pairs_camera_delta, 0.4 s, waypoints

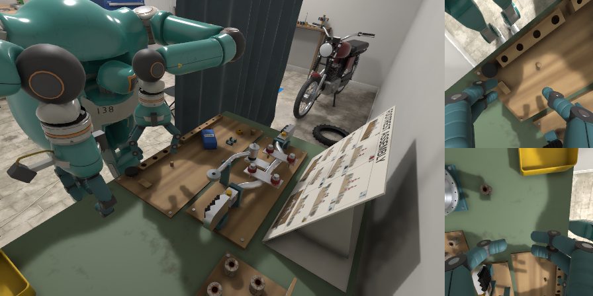R -233 99 437, -9 81 58, -80 -41 45, 34, tips 0 -26 130, 12 25 131, -12 25 130. L -185 8 675, -9 82 57, 95 -10 30, 73, tips 0 48 146, 12 -42 147, -12 -42 147. Base. Camera 1346, 9 -81 -57

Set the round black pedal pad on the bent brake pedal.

R: position x=+0 y=+0 z=+0 thumb thumb_x=+0 thumb_y=+0 thumb_z=-1 index index_x=+0 index_y=+0 index_z=+0 middle middle_x=+0 middle_y=+0 middle_z=+0 | L: position x=-75 y=+14 z=-1 rotation rx=-0.6 ry=+8.6 rz=+5.9 grip=-1 thumb thumb_x=+0 thumb_y=-3 thumb_z=+0 index index_x=+0 index_y=-1 index_z=+0 middle middle_x=+0 middle_y=-2 middle_z=+0 | base forward=+0 left=+0 turn_left=+0.0
